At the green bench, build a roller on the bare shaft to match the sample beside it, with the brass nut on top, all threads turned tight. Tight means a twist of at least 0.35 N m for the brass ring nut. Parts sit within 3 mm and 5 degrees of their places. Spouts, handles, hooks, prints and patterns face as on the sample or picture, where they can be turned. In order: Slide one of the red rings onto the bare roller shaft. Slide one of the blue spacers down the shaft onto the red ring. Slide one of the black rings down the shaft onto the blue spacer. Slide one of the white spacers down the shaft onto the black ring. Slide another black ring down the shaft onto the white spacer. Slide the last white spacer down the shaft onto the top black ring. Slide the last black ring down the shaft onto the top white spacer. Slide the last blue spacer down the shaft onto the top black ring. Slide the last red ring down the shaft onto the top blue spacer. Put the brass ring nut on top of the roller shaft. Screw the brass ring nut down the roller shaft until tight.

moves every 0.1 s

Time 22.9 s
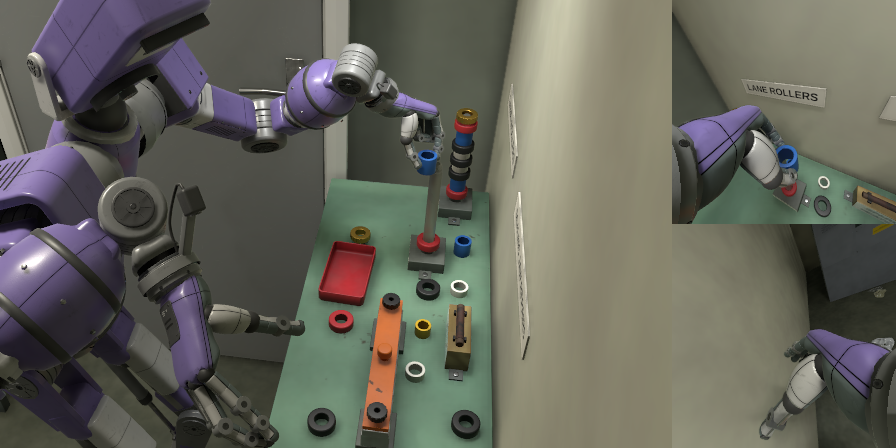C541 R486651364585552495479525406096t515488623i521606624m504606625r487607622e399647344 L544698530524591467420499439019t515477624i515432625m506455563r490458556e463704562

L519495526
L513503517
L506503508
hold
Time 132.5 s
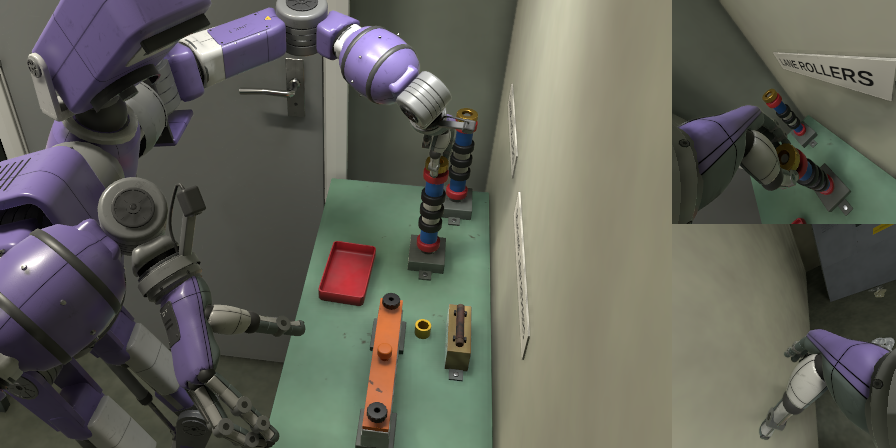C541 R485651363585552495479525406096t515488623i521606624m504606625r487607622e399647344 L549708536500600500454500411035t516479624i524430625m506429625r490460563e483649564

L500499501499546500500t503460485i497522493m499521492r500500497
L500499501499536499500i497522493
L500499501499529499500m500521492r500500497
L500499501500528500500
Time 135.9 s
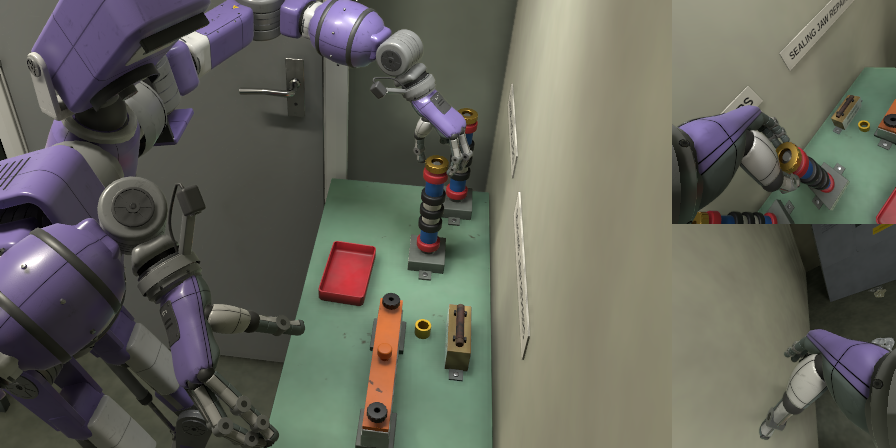C541 R485651364585552495479525406096t515488623i521606624m504606625r487607622e399647344 L549708536500600501412499547050t515486625i524421626m506420626r490459565e464652583

L500500499499461500500
L501500500500459500500
L501499500500454500500
L501500500500452500500
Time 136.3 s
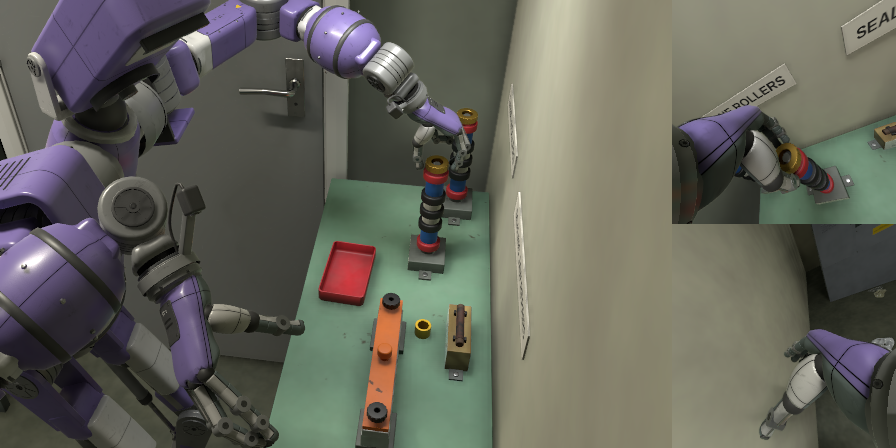C541 R485651364585552495479525406096t515488623i521606624m504606625r487607622e399647344 L549708536499600500401499483050t515486625i524421626m506420626r490459566e466651581

L501500500501448500500e529495477
L500500500501447500500
L500500500501446500500e534494465
L500500499501446501500t500497500i499503500m500504500
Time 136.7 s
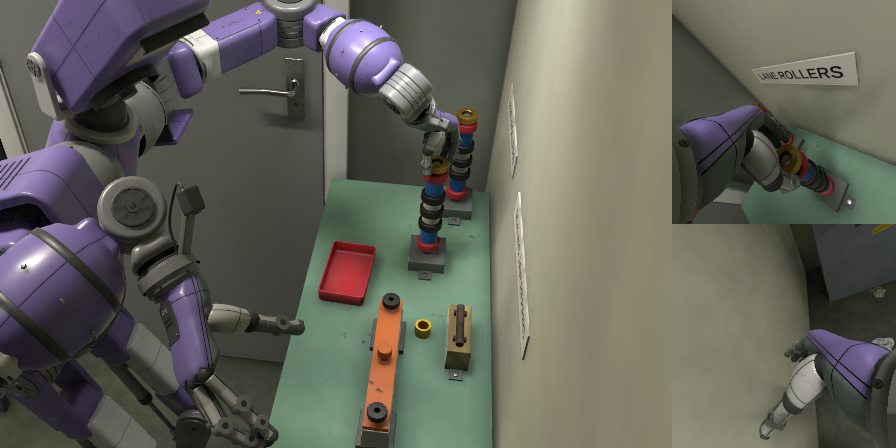C541 R485651364585552494479525406096t515488623i521606624m504606625r487607622e399647344 L549708536501600499436500423050t515486625i524421626m506420626r490459566e479649570

L500501499501446501500t500495500i499505500m500506500
L500502499500450501500t500495500i500505500e526504463
L499500499500469501500t500495500i500506500m500506500
Lt500496500i500506500m500506500
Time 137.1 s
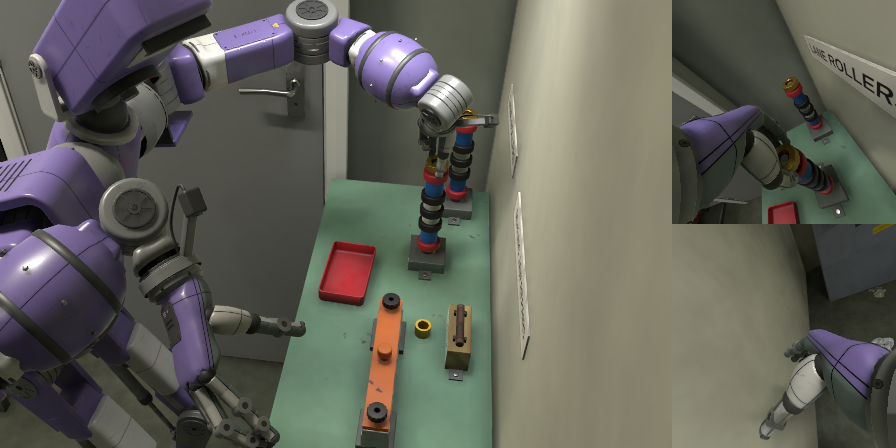C541 R486652363585553495479525406096t515488623i521606624m504606625r487607622e399647344 L549708536500600500499500400040t515481625i524427626m506427626r490459566e489650556

Lt500501500i500506500m500501500
L500500500500500500500t500498500i500501500m500502499
Lt501482496i499507498m500509496r500500499
L500500499500502500500t503468491i498513496m499515494r500500497
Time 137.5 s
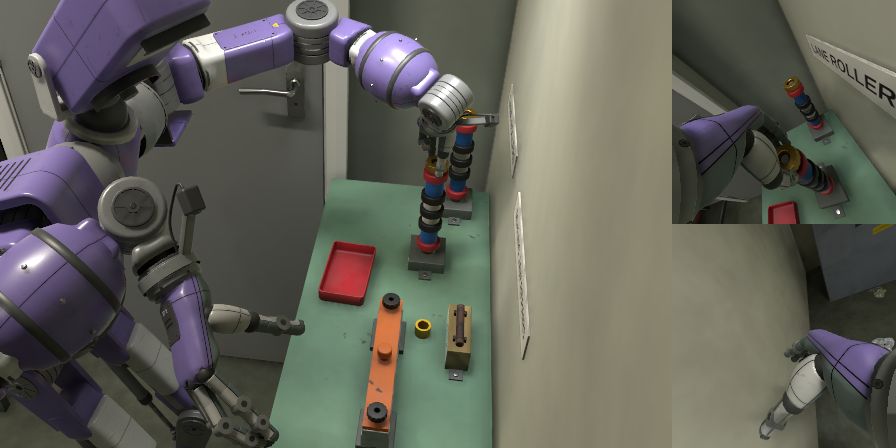C541 R486651364585552495479525406096t515488623i521606624m504606625r487607622e399647344 L549708536500600500498500400036t515480625i524429626m507428625r490459565e489650555

L500500500500513500500t503468491i498515496m499515495
L500500501500524500500t503469490i498516495m499517494r500500497
L500500501500528500500t502468490r500500497
L500500500500529500500t502465488i498517495m500517494
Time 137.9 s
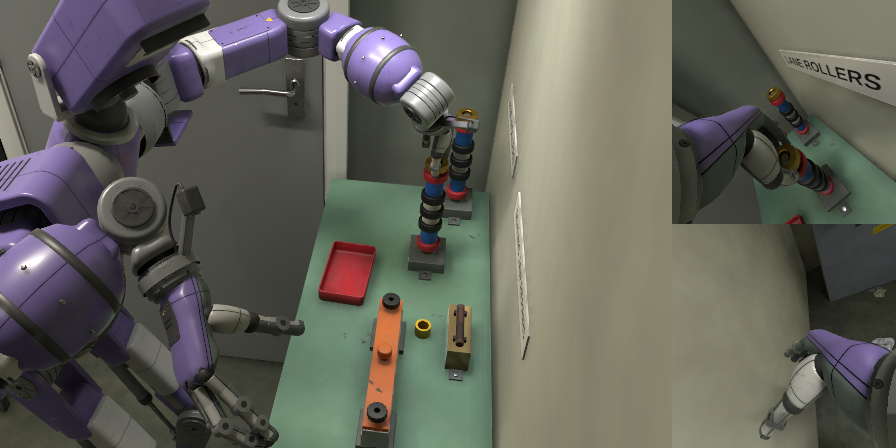C541 R485651363585552495479525406096t515488623i521606624m504606625r487607622e399647344 L549708536500600500469500405035t516479625i523430625m505429625r490459562e485649561

L500500500500529500500t502463487i498518495m500518494r500500497e484498521
L500499501500530500500t502459484i498520494m500520492r500499497
L500499501499528500500t503458483i498521494
L500500501499528500500r500499497
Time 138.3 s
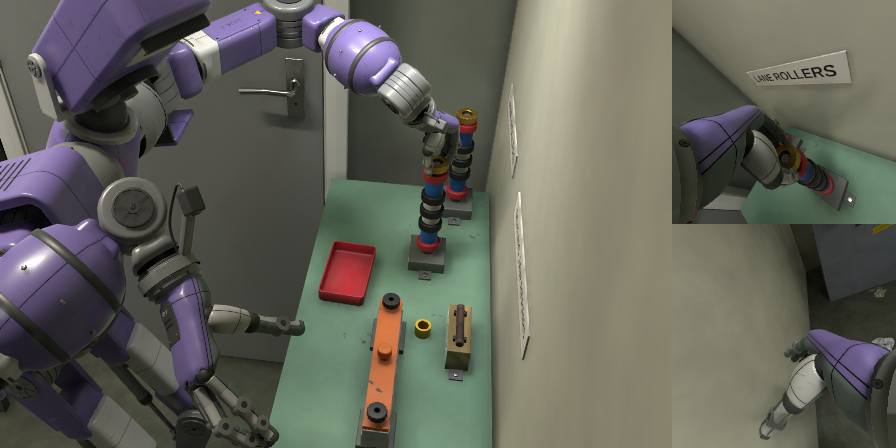C541 R486652363585552495479525406096t515488623i521606624m504606625r487607622e399647344 L549708536500600500431500427034t516479625i524430625m506430625r490458558e478649570

L500500501500529500500t502458483e481500519
L500500501500530500500
L500499501499529500500r500499499
L500499501499529500500
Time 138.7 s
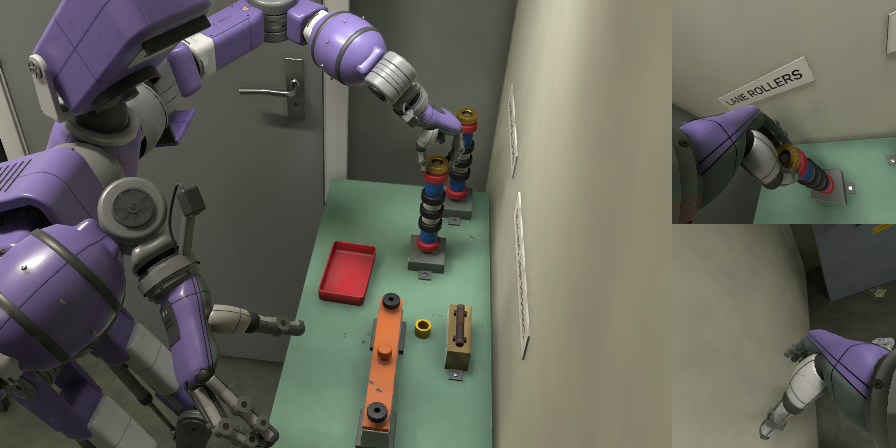C541 R486651364585552495479525406096t515488623i521606624m504606625r487607622e399647344 L549708535500600500405500470034t516479625i525430625m506429625r490458556e470650578

L500500501499529499500
L501499501499529499500e487500509
L501499501500529500500
L501499501500529500500
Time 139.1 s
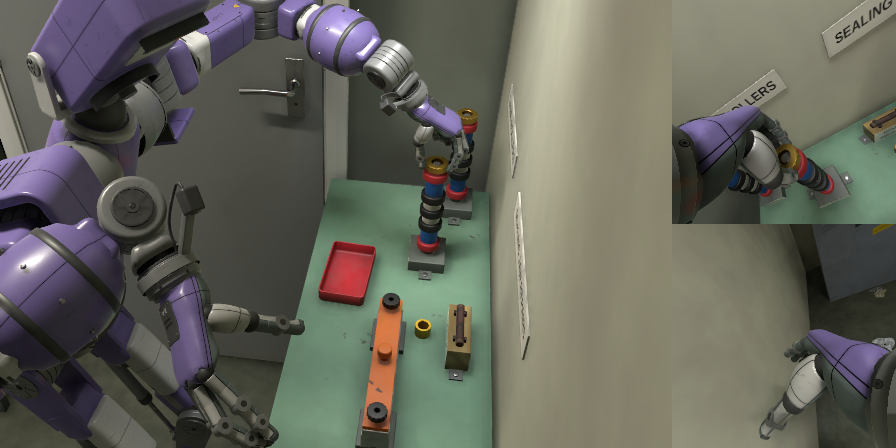C541 R486651363585552495479525406096t515488623i521606624m504606625r487607622e399647344 L549708535500600501401500514034t516479625i525430625m506429625r490457556e464651582

L501499501499529500500
L501499501499529500500
L501499502499529500500
L501499501499529500500
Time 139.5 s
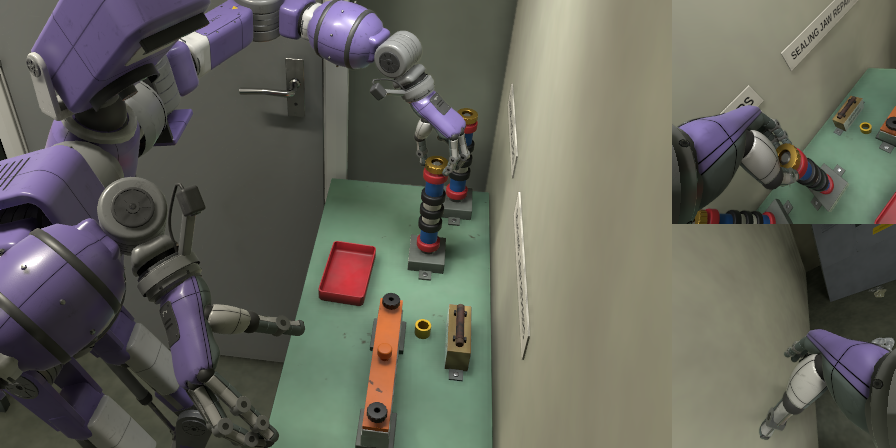C541 R485651363585552495479525406096t515488623i521606624m504606625r487607622e399647344 L549708535500600500417500555034t516479625i525430626m506429625r490457556e463652583

L501499501500529500500
L501498501500527500500
L501498501499517500500
L502498501499506500500
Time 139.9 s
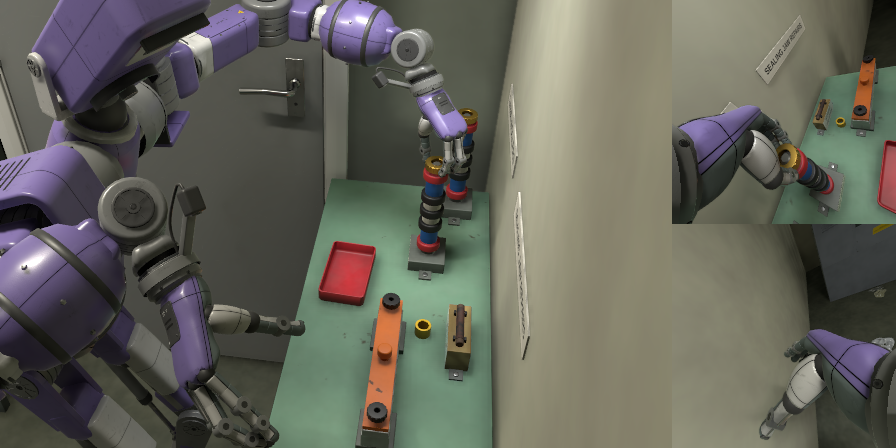C541 R486651363585552495479525406096t515488623i521606624m504606625r487607622e399647344 L549708535500600500438500579034t516479625i525430626m506429625r490457556e467654581

hold
hold
L500500500500500500500
hold
hold
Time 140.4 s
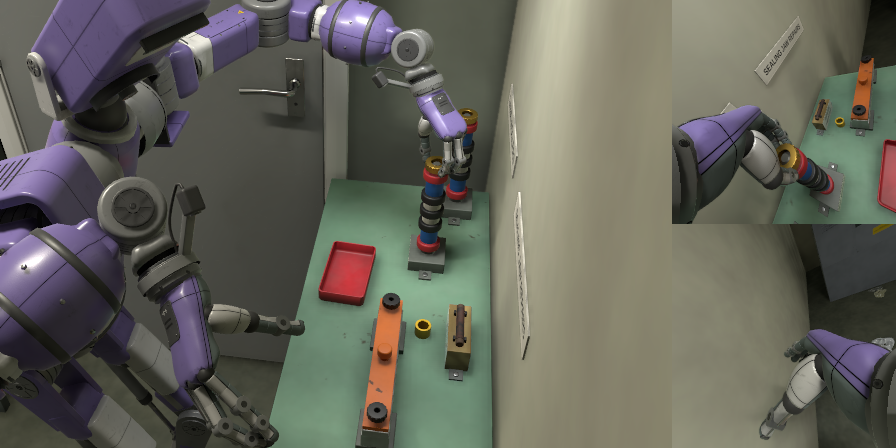C541 R486651364585552495479525406096t515488623i521606624m504606625r487607622e399647344 L549708535500600500438500579034t516479624i525430626m506429625r490457556e467654581

hold
L500500500
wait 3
Lt501461485m500520493
Lt500480495i498510497m500510497
Lt501500500i500499500m499500500
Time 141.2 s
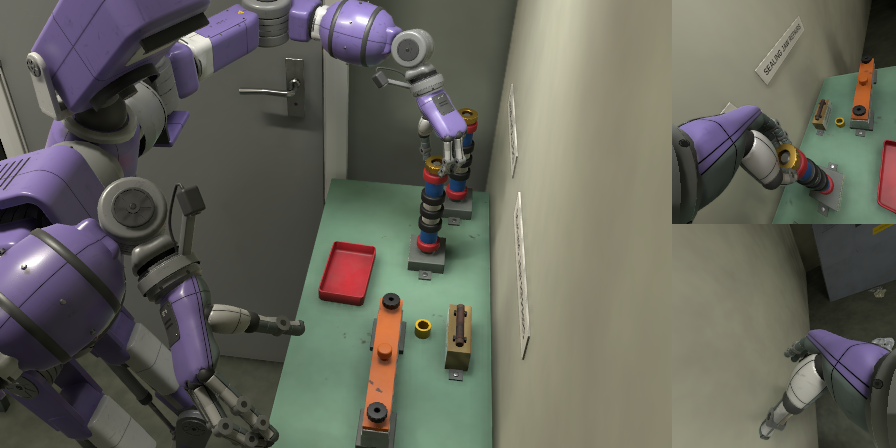C541 R485651364585552495479525406096t515488623i521606624m504606625r487607622e399647344 L549708535500600500438500579035t515479624i525430626m507429626r490457556e467654581

Lt501501500m499499500
Lt501501500i500498500m500499500
Lt500501500i500498500m500498500
Lt500502500i500497500m500497500
Lt500508499i500492500m500491499r500502504
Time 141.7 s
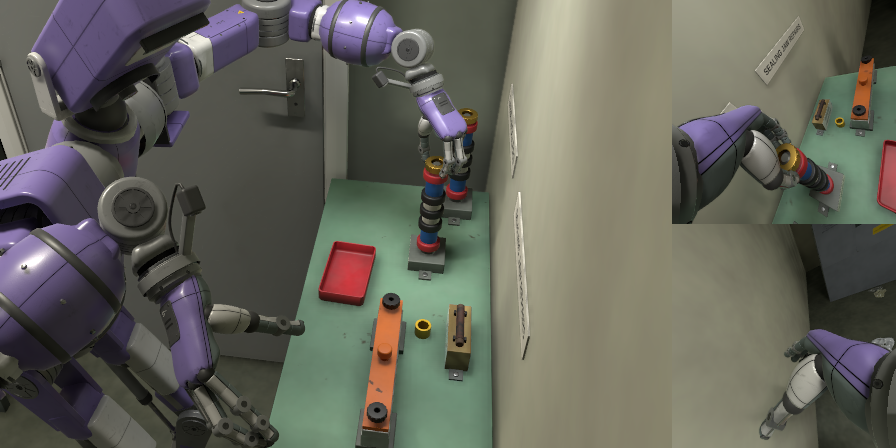C541 R486651364585552495479525406096t515488623i521606624m504606625r487607622e399647344 L549708535500600500438500579042t516482625i525426626m506425626r490457556e467654581

Lt500506500i499494500m500494500r500501505
Lt500503500m500497500r500501506
Lm500501500r500501506
L500500500500489500500t500498500r500501505
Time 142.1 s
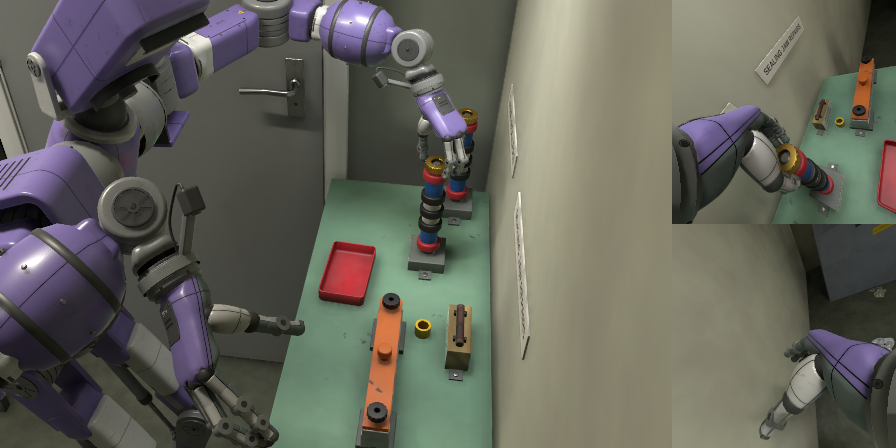C541 R486651364585552495479525406096t515488623i521606624m504606625r487607622e399647344 L549708535500600500437500577051t516487625i524421626m506420626r490459563e467654581

L501499501500473500500
L501498501500463500500
L500499501500460500500r500500501
L500500500500460500500
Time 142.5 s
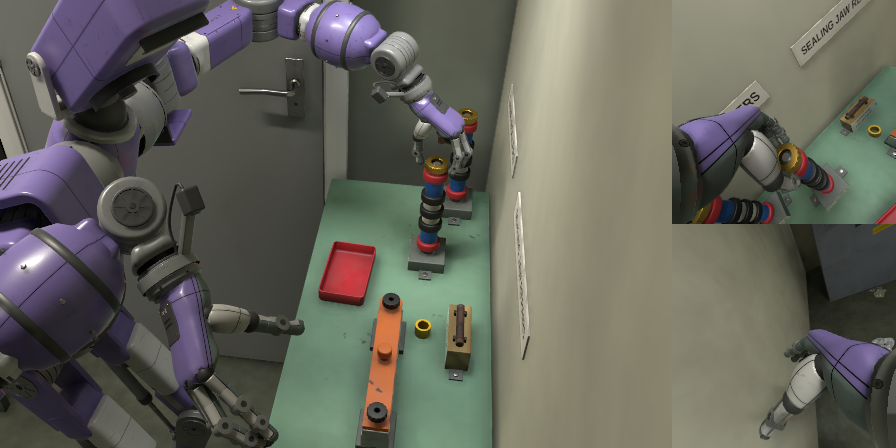C541 R485651364585552495479525406096t515488623i521606624m504606625r487607622e399647344 L549708536500600500409500540050t516486624i524421626m506421626r490459566e463653583

L501500500500458500500
L501500500500455500500
L500500500500452500500
L500500500500450500500e528496478
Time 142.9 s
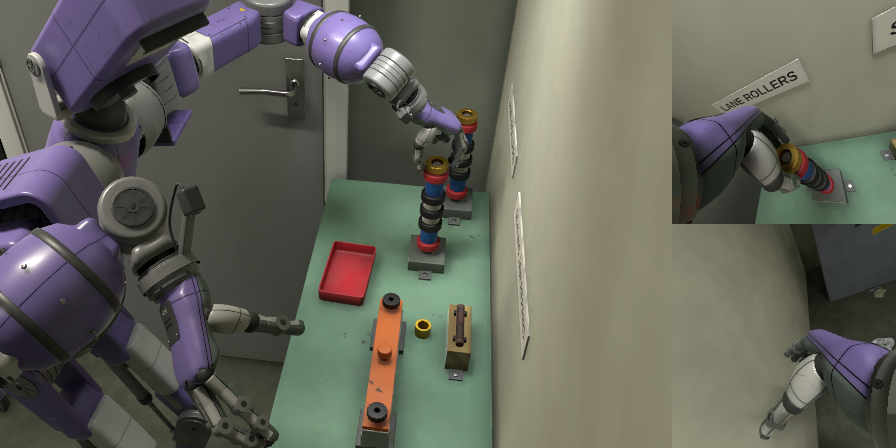C541 R485651364585553495479525406096t515488623i521606624m504606625r487607622e399647344 L549708536500600499406500465050t516486624i524421626m506421626r490460566e468652580

L501500500501448500500
L501500500501446501500e535495465
L500500499500446501500t499497500i500503500m500503500
L500501500501446501500t499495500i500505500m500505500
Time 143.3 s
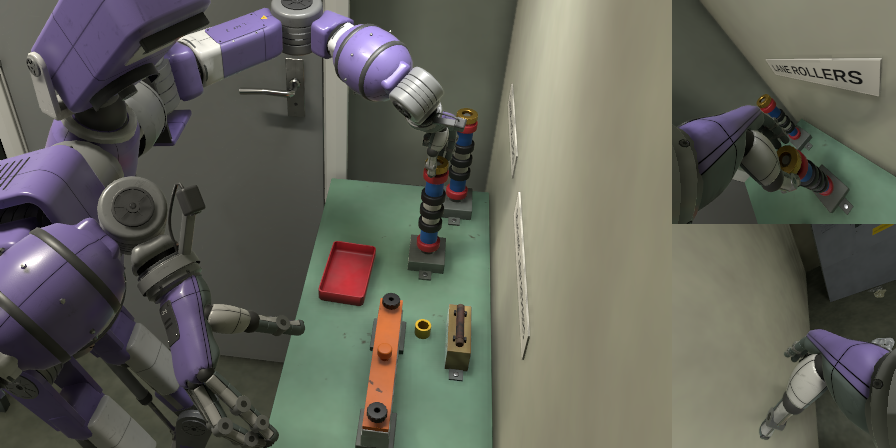C541 R486651363585552494479525406096t515488623i521606624m504606625r487607622e399646344 L549707536501600499461500408048t515485624i524422626m506422626r490460566e482651566

L499502500501450501500i500505500m500505500e526501462
L499500499501469501500t500501500i500506500m500505500
L500499499500490501500t501501500i500506500m500505500
Li500506500m500505500
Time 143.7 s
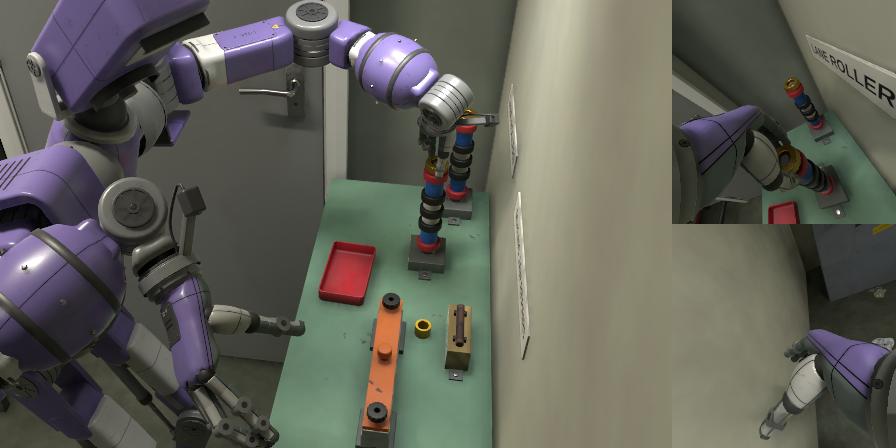C541 R486652363585553495479525406096t515488623i521606624m504606625r487607622e399647344 L549708536500600500499500400041t515484624i524428626m506427626r490460566e489651555

L499501500500500500500i500503500m500501500
Lt501488498i499506498m500505498r500500499
Lt502472493i498513496m500512495r500500497
L500500499500502501500t504459486i497520493m499519492
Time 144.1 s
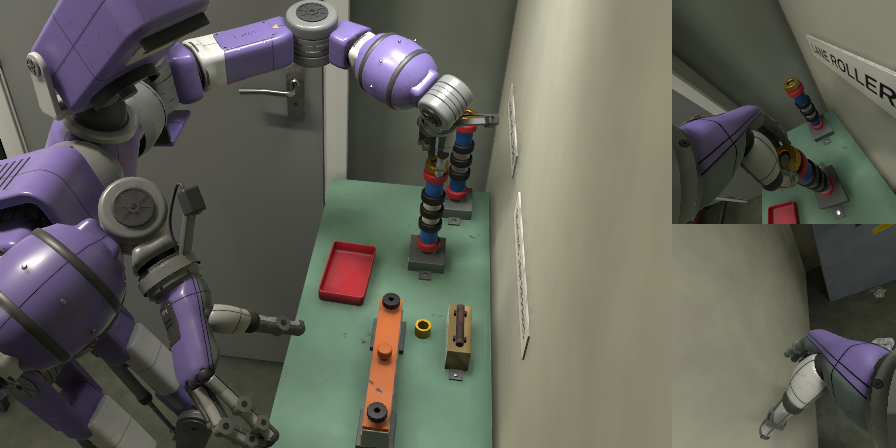C541 R486651364585553495479525406096t515488623i521606624m504606625r487607622e399647344 L549708536500600500499500400037t515481624i524430625m506429625r490459565e489651555

L500500500500512500500t504460485i497521493m499520492r500500497
L500500500500523500500t504460485i497523493m499521492r500500497
L500499500500529500500t503463487i498521494m501519493e486495521
L500500500499530500500t501471492i498517496m501515495r500500497
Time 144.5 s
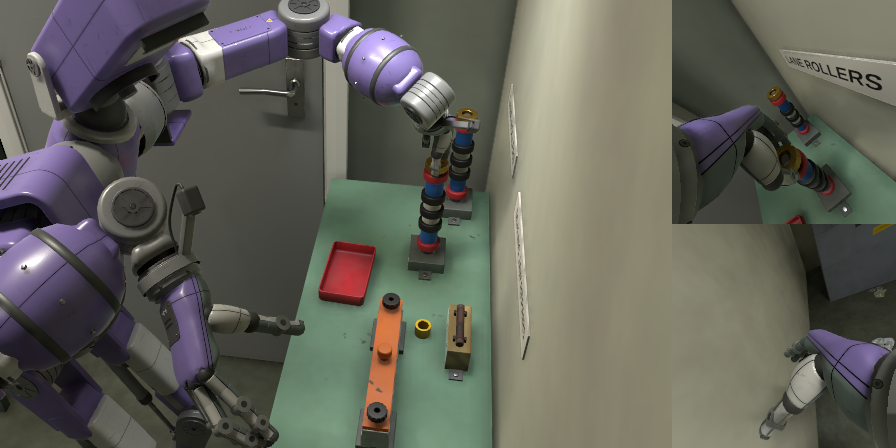C541 R485651364585552495479525406096t515488623i521606624m504606625r487607622e399647344 L549708536500600500470500405034t517480624i524430625m505430625r490459561e486650561

L500500500499530500500t500471492m501514495r500500497
L500500500500529500500
L500500500500529500500r500499497e482497520
L500500500499528500500t501466489i498518494m500516494
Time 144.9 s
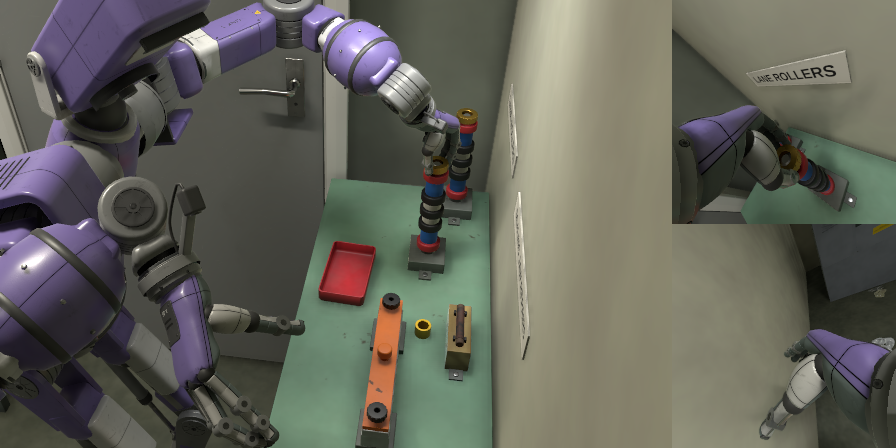C541 R486651364585552495479525406096t515488623i521606624m504606625r487607622e399647344 L549708536500600500431500428035t516481624i524430626m506430625r490459558e478649570

L499500500499528500500t501462487i498520494m500518493
L499500501500529500500t502459484i497522492m499520491r500499499
L500500501500529500500t501463487i497520494m499518493
L500500501499528500500t502459485i497522493m499520492r500499499
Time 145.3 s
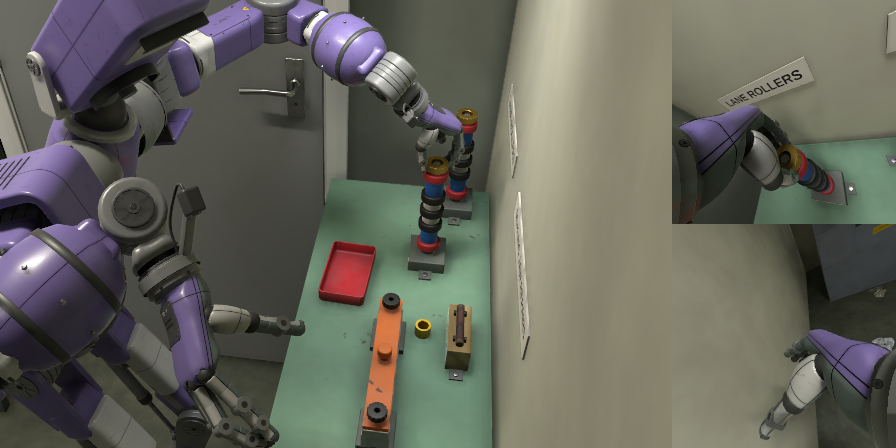C541 R486652363585552495479525406096t515488623i521606624m504606625r487607622e399647344 L549708535500600500405500470035t516480624i524431625m505431625r490458556e470651578

L499499501499528500500
L499499501500528500500t502459484
L500500501500529500500
L500499501499529500500e491499506
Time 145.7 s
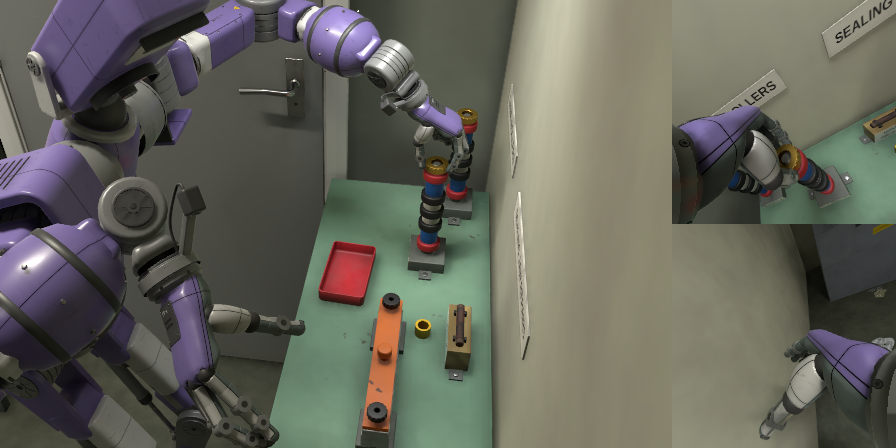C541 R486651364585552495479525406096t515488623i521606624m504606625r487607622e399647344 L549708535500600501401500514034t516480624i525431626m505430625r490457556e464652582

L500499502499529500500
L500499502499529500500
L500499502500529500500
L501499501500529500500t501460484i496523492
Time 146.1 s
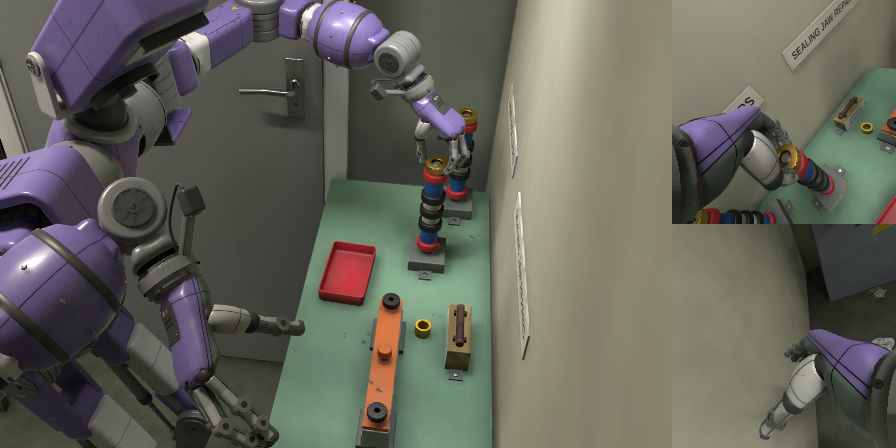C541 R486651363585552495479525406096t515488623i521606624m504606625r487607622e399647344 L549708535500600500413500550034t516479624i525430626m505430625r490457556e463653583

L501499502500530500500
L501499502499527500500
L501499501499517500500
hold
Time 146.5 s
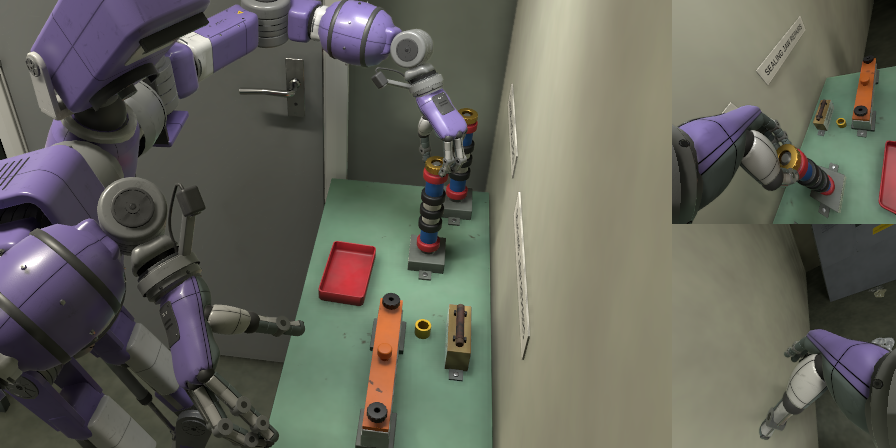C541 R485651363585552495479525406096t515488623i521606624m504606625r487607622e399647344 L549708535501600500438501579034t516479624i524430626m505430625r490457556e466655581

hold
hold
L500500500500500500500
Lt500461485
hold
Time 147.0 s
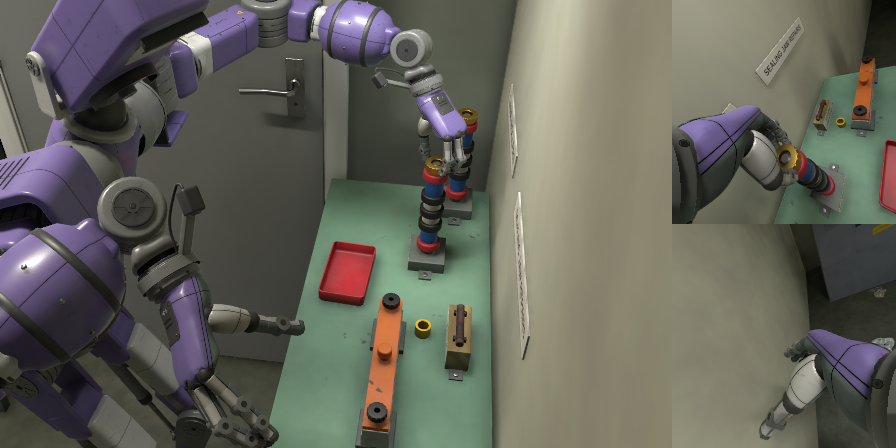C541 R485651364585552495479525406096t515488623i521606624m504606625r487607622e399647344 L549708535501600500438501579034t516479624i524430626m505430625r490457556e466655581

hold
L500500500500500500500
hold
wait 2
Lt500471491i498516495m500515494
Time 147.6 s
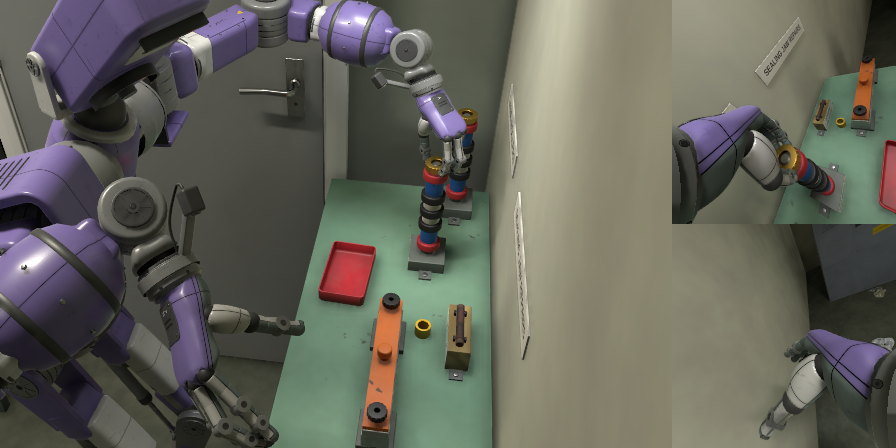C541 R485651363585552495479525406096t515488623i521606624m504606625r487607622e399647344 L549708535501600500438501579035t515480624i524430626m505430625r490457556e466655581

Lt500491499i499505499m500505499
Lt500501500i500499500m500499500
Lt500501500i500498500
Lt500501500i500498500m500498500
Lt500501500i500498500m500498500
Lt500505500i500494500m500494500r500501502
Lt500505500i500492500m501492500r500501505
